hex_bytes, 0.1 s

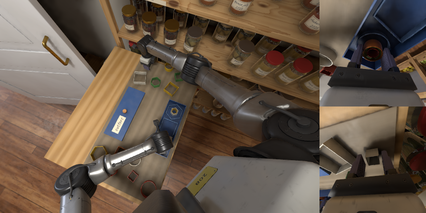R -71 749 533, 0 100 0, 42 0 91, 44. L 10 740 38, 0 100 0, 100 0 8, 47. Base. Camera 794, 0 95 32, 100 0 0

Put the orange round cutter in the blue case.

800800800800800800881800800800800800800A33800800800
